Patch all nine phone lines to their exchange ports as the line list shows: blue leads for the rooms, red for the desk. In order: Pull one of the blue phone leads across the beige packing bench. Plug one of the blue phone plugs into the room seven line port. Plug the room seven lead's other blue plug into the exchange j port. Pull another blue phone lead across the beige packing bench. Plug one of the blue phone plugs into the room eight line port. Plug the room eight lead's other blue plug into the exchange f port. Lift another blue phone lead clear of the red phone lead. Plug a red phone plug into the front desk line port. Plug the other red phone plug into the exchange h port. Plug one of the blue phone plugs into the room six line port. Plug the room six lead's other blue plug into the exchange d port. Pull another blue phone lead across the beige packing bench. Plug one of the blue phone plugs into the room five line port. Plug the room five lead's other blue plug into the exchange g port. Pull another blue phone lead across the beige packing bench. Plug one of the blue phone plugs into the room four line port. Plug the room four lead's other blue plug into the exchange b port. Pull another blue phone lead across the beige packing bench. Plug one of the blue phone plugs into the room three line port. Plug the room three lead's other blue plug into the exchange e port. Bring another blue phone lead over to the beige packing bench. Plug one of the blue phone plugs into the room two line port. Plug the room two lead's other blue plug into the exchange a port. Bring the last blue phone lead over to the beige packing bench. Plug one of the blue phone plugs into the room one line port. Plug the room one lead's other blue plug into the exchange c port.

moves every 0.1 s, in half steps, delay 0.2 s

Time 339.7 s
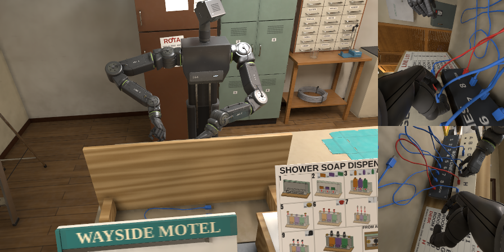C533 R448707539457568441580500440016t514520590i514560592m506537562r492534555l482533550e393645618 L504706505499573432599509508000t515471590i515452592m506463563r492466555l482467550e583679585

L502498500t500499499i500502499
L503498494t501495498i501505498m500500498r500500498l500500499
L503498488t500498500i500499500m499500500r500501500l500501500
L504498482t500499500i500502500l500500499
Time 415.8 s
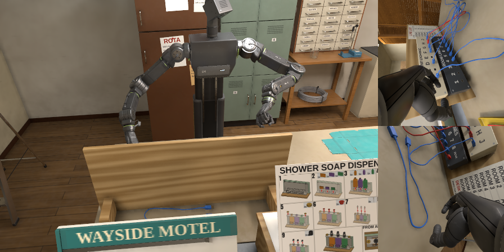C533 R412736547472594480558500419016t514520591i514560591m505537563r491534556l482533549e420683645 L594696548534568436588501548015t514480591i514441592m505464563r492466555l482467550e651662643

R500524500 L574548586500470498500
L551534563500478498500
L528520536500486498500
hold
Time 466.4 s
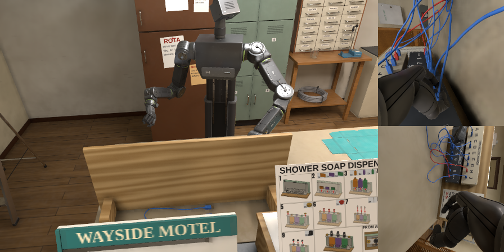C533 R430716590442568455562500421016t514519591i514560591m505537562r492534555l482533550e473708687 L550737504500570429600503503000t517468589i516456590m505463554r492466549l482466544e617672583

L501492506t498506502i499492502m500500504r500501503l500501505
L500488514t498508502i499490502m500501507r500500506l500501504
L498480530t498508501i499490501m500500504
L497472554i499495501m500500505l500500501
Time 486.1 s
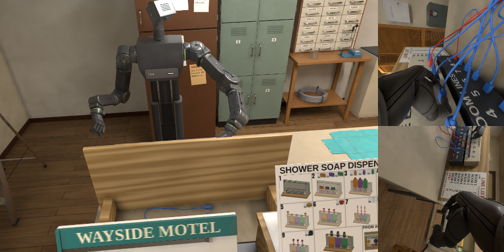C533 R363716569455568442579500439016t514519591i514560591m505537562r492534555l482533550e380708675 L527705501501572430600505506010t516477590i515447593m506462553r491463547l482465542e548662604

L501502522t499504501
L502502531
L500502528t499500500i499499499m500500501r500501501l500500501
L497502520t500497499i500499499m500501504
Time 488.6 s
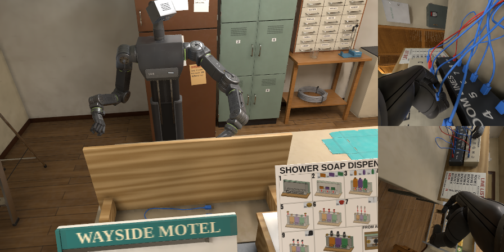C533 R363716570455568442579500439016t514519591i514560591m505537562r492534555l482533550e380708675 L527706503500572431600505505000t516469590i516453590m506464562r492466555l482467550e548662604

Lm500500497r500500498l501500498
Lt499493497r500500498
L501496492
Lt499494498i501505498m500500497r500500498l500500498
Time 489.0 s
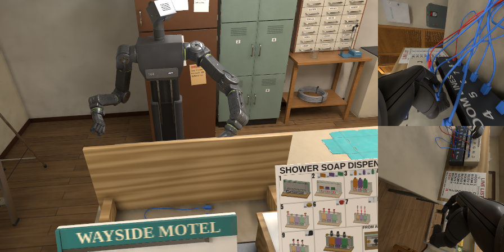C533 R363716570455568442579500439016t514519591i514560591m505537562r492534555l482533550e380708675 L527706503500572431600505505000t516468589i516455589m506464558r492466552l483467547e547663604

hold
R500498498500502498500 L501496494
R504492497501506494500e499502494 L500496498t499498499i500501500m500500502r500500501l500500501
R511482491504514486500e498502486 L501494504t498504501i499494502m500500505l500500503
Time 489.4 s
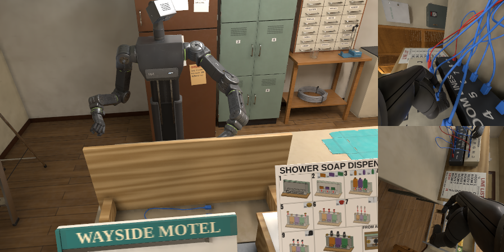C533 R363716570455568442579500439016t514519591i514560591m505537562r492534555l482533550e381708674 L527706503500572431600505505000t517468589i516455589m506464555r492466550l483467545e547663604

R522466485505526474500e494504471 L501488510t498508502i498491502r500499504
R531452480508536465500e489504456 L499476522t498508502i498490502m499500505
R535442478509542457500e487506442 L499462542500496498500t498507501i498492501r500500503l500500502
R537438478510546453500e484504432 L503450571500490498500t499503500i499497500
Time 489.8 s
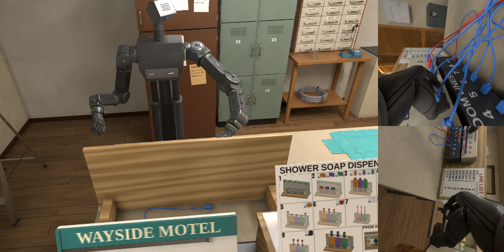C533 R365712567457574449572494431016t514519591i514560591m505537562r492534555l482533550e380708670 L527705503501572430600505506004t515473590i515449591m506464559r492466553l482467548e551662607

R539436477508546451500e481500425 L507446604499474496500t500500499
R539434477508548451500e457488424 L511452632499460496500t500503500i500497500r500500501l500500501
R537434475508548453500e389452434 L511468653498452498500
R536436474510548451500e324404437 L508490658498450500500
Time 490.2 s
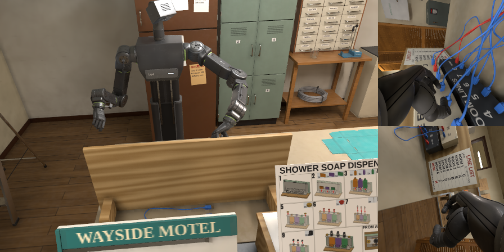C533 R372702564467587464547482414016t514519591i514560591m505537562r492534555l482533550e376708658 L529697515510571431599502516010t514477590i514444592m505464562r492466555l482467549e568656622

R536440474510546451500e299356434 L504514656498448498500t500502500
R535442476510546449500e320330425 L505538648496448498500
R535444478510546449500e363324422 L509552636496450498500
R535442478510548449500e403332423 L511558618496456498500
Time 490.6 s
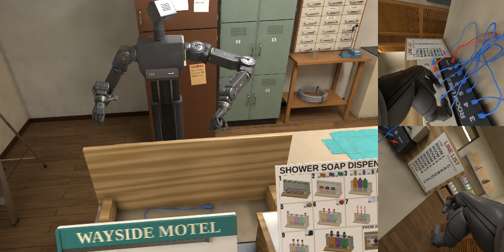C533 R380691559485596476515479404016t514519591i514560591m505537562r492534555l482533550e346688646 L531696542532570437589500545015t514480590i514441592m505464562r492466555l482467550e578651642

R533440478512548451500e437346427 L511548592496466498500
R531440480512548451500e460362436 L506534561496478498500
R529442479510546451500e479382445 L504518535498488498500
R527448481510542455500e490402454
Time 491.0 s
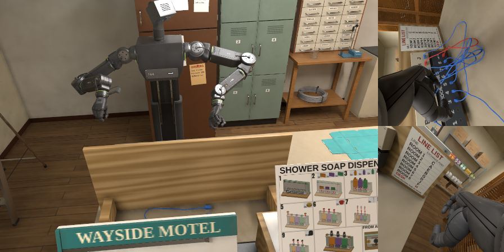C533 R387682555507598484482485403016t514519591i514560591m505537562r492534555l482533550e333661632 L533705561548568445576500565016t514481590i514441592m505464562r492466555l482467550e580651651

R522458487507532465500e496434469 L501500506500498500500
R515470492505522474500e498458482
Re499480492 L500498502
R504492501501504494500
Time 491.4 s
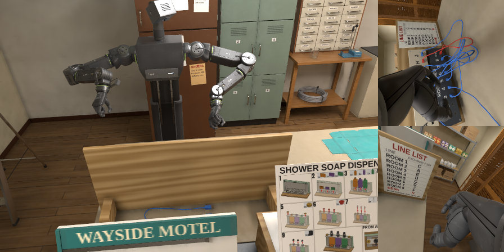C533 R392673552527595485457498410016t514519591i514560591m505537562r492534555l482533550e332648626 L534707564550568446573500568016t514481590i514441592m505464562r492466555l482467550e580651652

hold
hold
hold
B500499500
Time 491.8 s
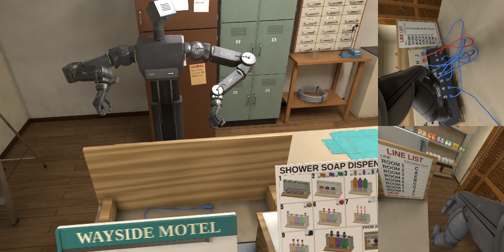C533 R393672551530594484454500411016t514519591i514560591m505537562r492534555l482533550e332647626 L534707564550568446573500568016t514481590i514441592m505464562r492466555l482467550e580651652

B499494502
B498485504
B496475507
B495465509
B494457512
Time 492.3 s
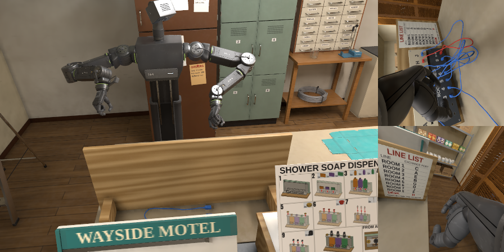C533 R391672551530594485455500411016t514519591i514560591m505537562r492534555l482533550e326647625 L531707565550568447573500569016t514481590i514441592m505464562r492466555l482467550e575651654

B494450514
B493444515
B492438516
R498500502 B492435518
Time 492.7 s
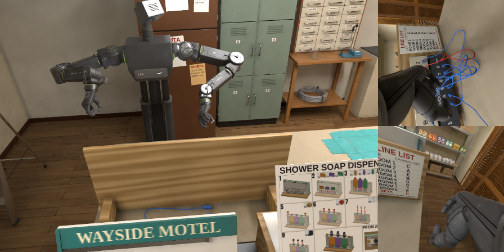C533 R375672551531594486459500409016t514519591i514560591m505537562r492534555l482533550e308647622 L515707570552568448570500571016t514481590i514441592m505464562r492466555l482467550e555651660

B492433519
B492433518
B491434518
B492436518
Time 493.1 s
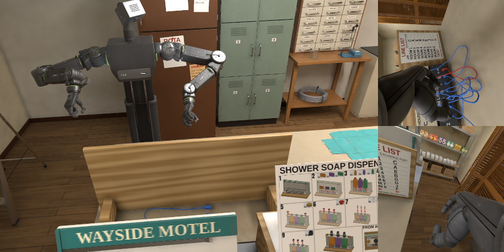C533 R354672549532594487463500407016t514519591i514560591m505537562r492534555l482533550e282647616 L493707575555568451566500575016t514481590i514441592m505464562r492466555l482467550e527651668

B492439517
B493445515
B494452513
B495459511
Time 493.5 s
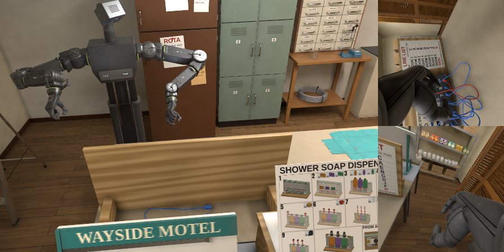C533 R333672546533594489468500405016t514519591i514560591m505537562r492534555l482533550e260647609 L470707579557568454562500578016t514481590i514441592m505464562r492466555l482467550e501651673

B496468509
B497477506
B498487503
B500494502
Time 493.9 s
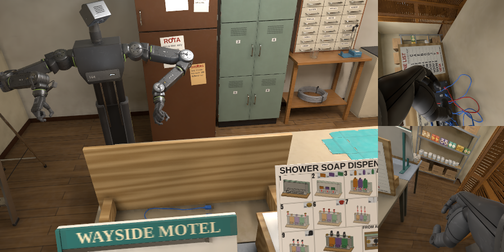C533 R321672543533594490471500404016t514519591i514560591m505537562r492534555l482533550e247647605 L457707581559568456560500580016t514481590i514441592m505464562r492466555l482467550e487651676

B503494505
B507487510
B511478517
B515470523
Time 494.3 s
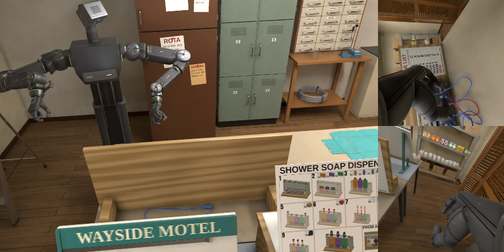C533 R321672542533594490473500404016t514519591i514560591m505537562r492534555l482533550e245647601 L456707581559568457559500581016t514481590i514441592m505464562r492466555l482467550e483652676

B519463528
B523457533
B527452538
B529447541
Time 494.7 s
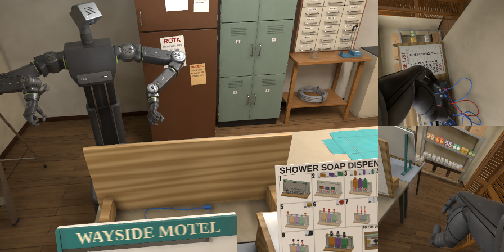C533 R318672529534594493479500402016t514519591i514560591m505537562r492534555l482533550e239647581 L450707578562568461553500585016t514481590i514441592m505464562r492466555l482467550e470652674

B531443544
B533440546
B534439548
B535438548
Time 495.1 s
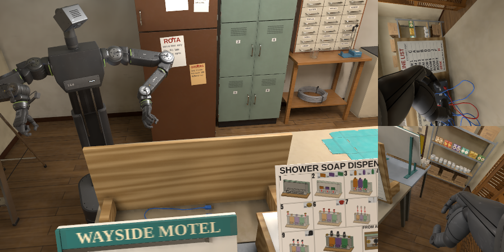C533 R319672507534594497492500400016t514519591i514560591m505537562r492534555l482533550e233647548 L443707573566568469542500591016t514481590i514441592m505464562r492466555l482467550e450652671

L500500502 B534439548
B533440547
B532443545
B530446542
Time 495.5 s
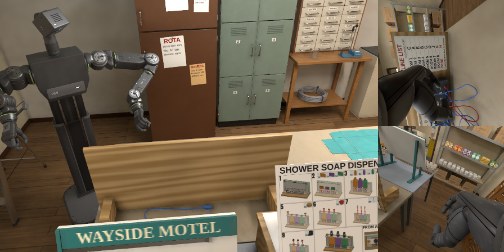C533 R321672483534594502506500400016t514519591i514560591m505537562r492534555l482533550e231647511 L436707565570568479529500596016t514481590i514441592m505464562r492466555l482467550e429652664

B527451538
B523456534
B520462529
B516469523
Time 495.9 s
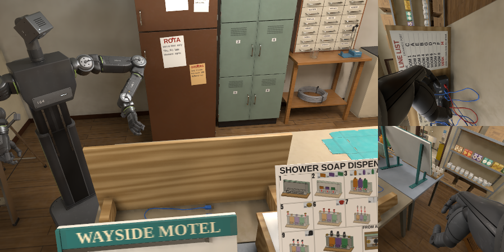C533 R326672462534594506518500402016t514519591i514560591m505537562r492534555l482533550e233647481 L430707558572568488517500599016t514481590i514441592m505464562r492466555l482467550e412651655

B512477517
B508485512
B504493506
B503495506
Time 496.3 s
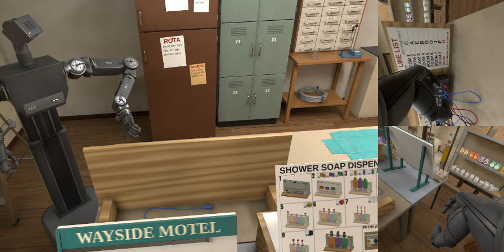C533 R330672451533594509525500403016t514519591i514560591m505537562r492534555l482533550e235647467 L427707554573568493510500599016t514481590i514441592m505464562r492466555l482467550e404651651

B506491513
B512483524
B519476535
B525468546
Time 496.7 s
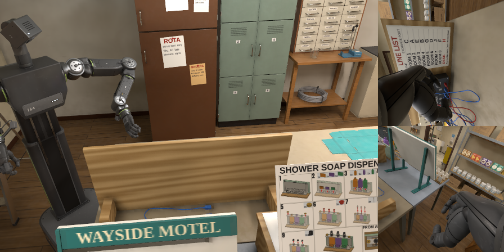C533 R334671451533594509528499404016t514519591i514560591m505537562r492534555l482533550e239647459 L428707556573568495507500600016t514481590i514441592m505464562r492466555l482467550e401652650

B529462555
B533457563
B538453569
B541449575
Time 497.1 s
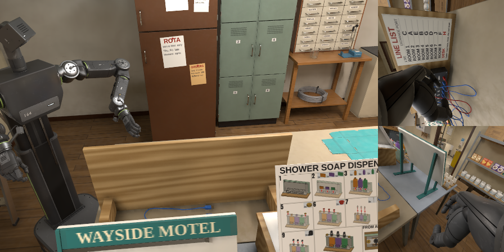C533 R351672439531594514541500409016t514519591i514560591m505537562r492534555l482533550e258647433 L429707556573568505493500600016t514481590i514441592m505464562r492466555l482467550e387652647

B543447578
B544447580
B544447580
B543447578
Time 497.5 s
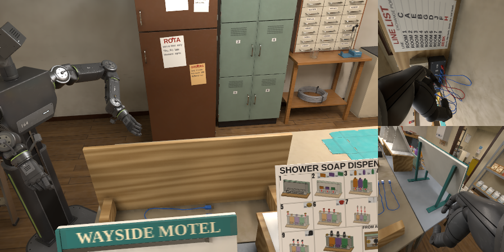C533 R380672428527594521560500420016t514519591i514560591m505537562r492534555l482533550e292647401 L429707560570568521471500596016t514481590i514441592m505464562r492466555l482467550e369652639

B541449575
B538452571
B534457564
B530462556
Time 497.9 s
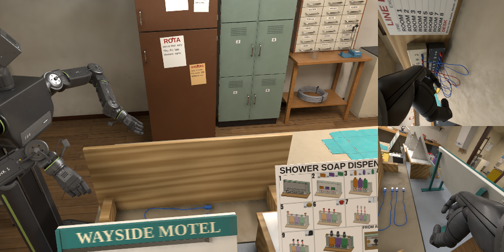C533 R412672423522594527577500436016t514519591i514560591m505537562r492534555l482533550e331647378 L430707563563568537450500586016t514481590i514441592m505464562r492466555l482467550e353651627

B525467547
B520474538
B514481527
B508489515
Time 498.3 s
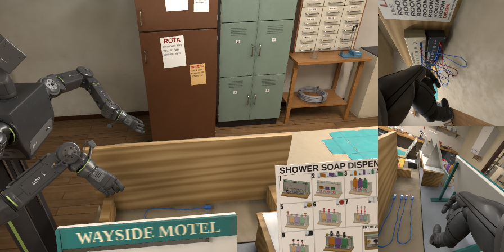C533 R434672425517594530586500449016t514519591i514560591m505537562r492534555l482533550e358647368 L430707566557568547437500577016t514481590i514441592m505464562r492466555l482467550e344651617

hold
hold
hold
hold
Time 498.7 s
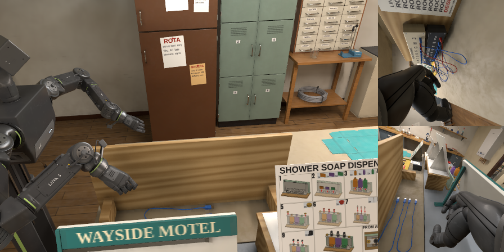C533 R439672426516594530588500453016t514519591i514560591m505537562r492534555l482533550e363647366 L429707566555568549434500575016t514481590i514441592m505464562r492466555l482467550e342651615

hold
hold
hold
hold
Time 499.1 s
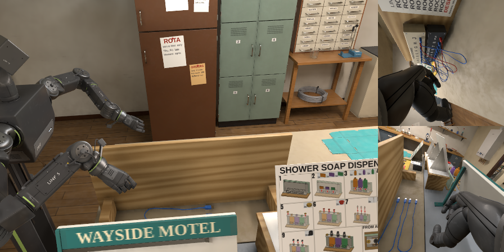C533 R439672426516594530588500453016t514519591i514560591m505537562r492534555l482533550e363647366 L429707567555568549434500575016t514481590i514441592m505464562r492466555l482467550e343651615

hold
hold
hold
R500508502496494498500
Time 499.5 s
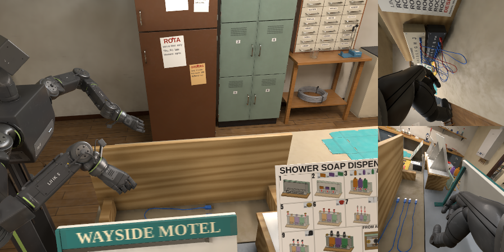C533 R439672426516594530588500453016t514519591i514560591m505537562r492534555l482533550e363647366 L429707567555568549434500575016t514481590i514441592m505464562r492466555l482467550e342651615

R499520504490486497500e496500498
R501540506481474494500e496496498
R503558508473464491500
R504574513467454488500
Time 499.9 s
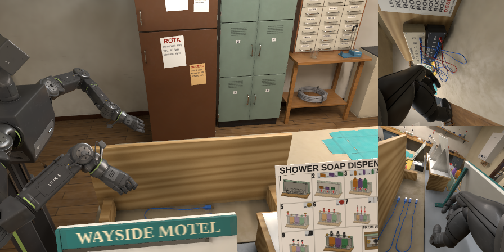C533 R439675427516595526591496459016t514519591i514560591m505537562r492534555l482533550e363647366 L429707567555568549434500575016t514481590i514441592m505464562r492466555l482467550e343651615

R504582515463450487500
R504586515464448485500
R504586513462448485500
R502586512462446485500
